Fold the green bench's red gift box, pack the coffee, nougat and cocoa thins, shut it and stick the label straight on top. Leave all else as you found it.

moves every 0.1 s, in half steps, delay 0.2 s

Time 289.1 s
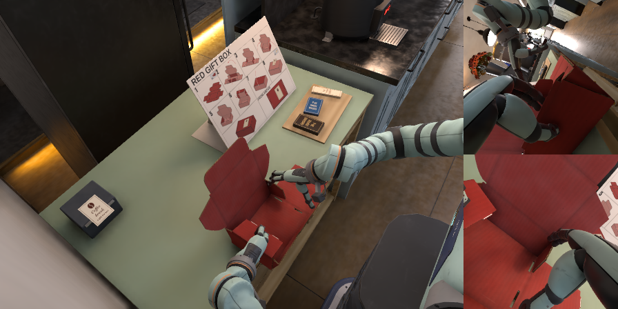C551 R526696370493598484423505563081t513473593i518605594m503606595e604681402 L500699339493585552443540428033t513483604i518437605m503437605e534697252

R511502491
R511502491m500497501 Lt503496499
R512504490
R512504490m500494502
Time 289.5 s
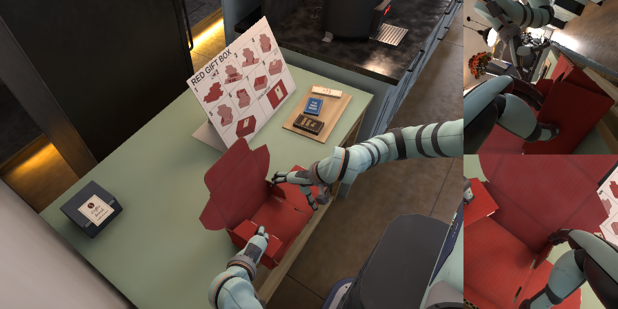C551 R528696369493598484423504563081t513473593i518605594m503609594e605682401 L500699339493585552443540428033t513484605i518438605m503437605e534696252

R511506491m499493503
R508508494500500503500m499491504
R505510496506500508500m499489506
R503512497509500511500m499488507 Li499511498
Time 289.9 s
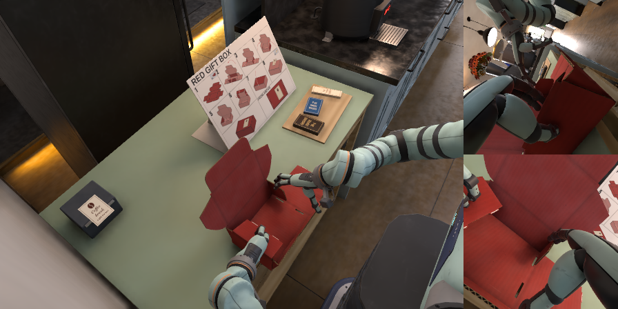C551 R530697368492599485423503563081t513473593i518605594m504611592e606683400 L500699338493585552443540428033t513484604i519438605m503437605e534696252

R503512495506500511500m499487507 Lt503497500
R505510496504500507500m499486507
Rt500499500m499490505
Rt500503502i500497501m499493502
